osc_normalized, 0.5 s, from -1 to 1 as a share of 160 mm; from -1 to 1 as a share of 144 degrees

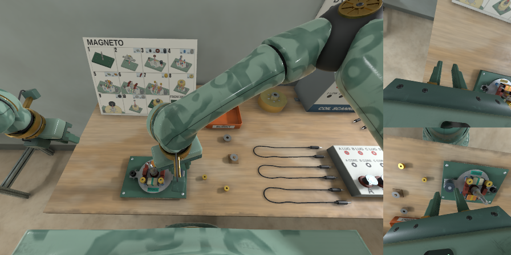R 301 35 105, 0 0 -100, -33 94 0, 33. L 384 382 121, 27 1 -96, 1 -100 0, 24. Base. Head 0 55. Camera 139 1 538, 57 0 -82, 0 -100 0

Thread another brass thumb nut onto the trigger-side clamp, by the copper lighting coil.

[-0.003, -0.124, -0.084, 0.000, 0.001, 0.366, 0.40, 0.000, 0.000, 0.000, 0.000, 0.000, 0.000, 0.57, -0.001, 0.002, 0.000, 0.000, 0.000]
